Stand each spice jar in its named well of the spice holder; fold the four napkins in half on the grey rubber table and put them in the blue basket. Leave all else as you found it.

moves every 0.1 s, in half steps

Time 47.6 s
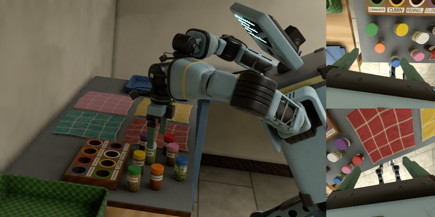C520 R529628633500600500531500595110e582584688 L510635542501600500531500595110e565572487

hold
B501502501
B505506504
B510512509
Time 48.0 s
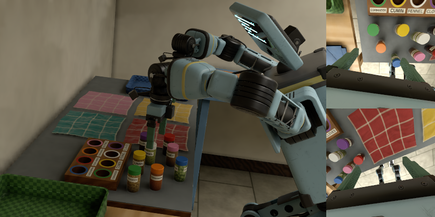C520 R528627631500600500530500595110e580584687 L510634540500600500530500595110e564572486

B514518513
B518524517
B522529520
B525532522
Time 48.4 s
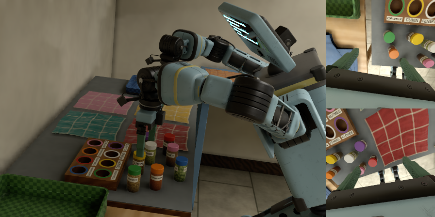C520 R515628616500600500525500597110e566584676 L501635524501600500525500597110e560572475

B526535524
B527536525
B527536526
B526535525
